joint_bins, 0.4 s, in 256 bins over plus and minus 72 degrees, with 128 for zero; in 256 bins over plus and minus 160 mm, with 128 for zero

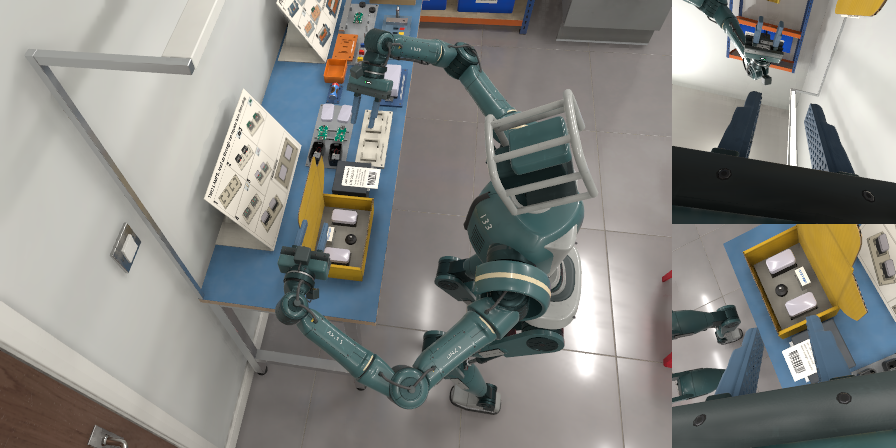R joints 106 52 -70 87 -56 91 -34, 477 -189 352, 11 63 -77, 99 -17 0, 40. L joints 81 54 -57 79 -20 70 115, 513 179 382, 1 -100 0, 100 1 1, 40. Torso joints 312. Base. Camera 222 800 1480, 19 -49 -85, -97 -23 -8

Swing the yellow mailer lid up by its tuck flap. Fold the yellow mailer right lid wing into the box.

128 128 128 128 128 128 128 92 128 128 128 128 128 128 128 92 128 125 108 133
